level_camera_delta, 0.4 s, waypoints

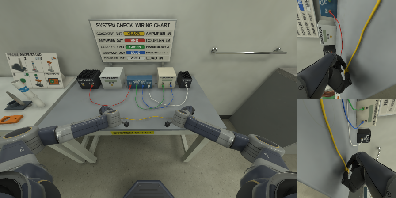R 286 555 391, 71 71 0, -1 0 100, 2, tips 17 34 106, 19 59 108, 7 43 69, -10 40 62, -21 40 56. L -304 554 388, -71 71 0, 1 0 -100, 2, tips 18 -34 106, 19 -59 108, 7 -44 70, -10 -40 63, -21 -40 56. Base. Head 0 44. Camera 563, 0 70 72, 100 0 0

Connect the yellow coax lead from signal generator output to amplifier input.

R481443504500487500498t501504498i501494498m500500495r500500497l500500497 L519445504500513501498t500495498i501506498m500500495r500500496l500500497 B500500500
